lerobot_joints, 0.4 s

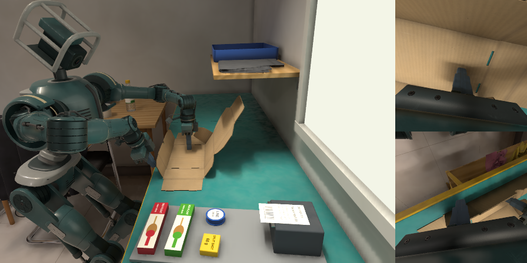R joints 102 38 -111 131 -112 53 -83, 365 -38 39, 26 38 -89, -12 93 36, 0. L joints 74 45 -76 102 81 -90 61, 465 182 15, 2 -7 -100, -9 99 -8, 0. Torso joints 250. Base. Camera 707 -949 539, -16 92 -36, 99 16 -4
{"right_j1.pos": 101.7, "right_j2.pos": 37.8, "right_j3.pos": -111.1, "right_j4.pos": 131.1, "right_j5.pos": -111.8, "right_j6.pos": 52.6, "right_j7.pos": -82.8, "right_grip.pos": 0, "left_j1.pos": 73.6, "left_j2.pos": 44.6, "left_j3.pos": -76.4, "left_j4.pos": 101.8, "left_j5.pos": 80.7, "left_j6.pos": -90.1, "left_j7.pos": 60.6, "left_grip.pos": 0, "t1.pos": 249.9, "forward.pos": 0.0, "left.pos": 0.0, "turn_left.pos": 0.0}

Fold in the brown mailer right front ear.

{"right_j1.pos": 101.6, "right_j2.pos": 37.4, "right_j3.pos": -108.8, "right_j4.pos": 112.8, "right_j5.pos": -81.9, "right_j6.pos": 52.1, "right_j7.pos": -114.4, "right_grip.pos": 0, "left_j1.pos": 72.2, "left_j2.pos": 44.6, "left_j3.pos": -77.2, "left_j4.pos": 101.3, "left_j5.pos": 80.2, "left_j6.pos": -88.9, "left_j7.pos": 60.0, "left_grip.pos": 0, "t1.pos": 250.1, "forward.pos": 0.0, "left.pos": 0.0, "turn_left.pos": 0.0}
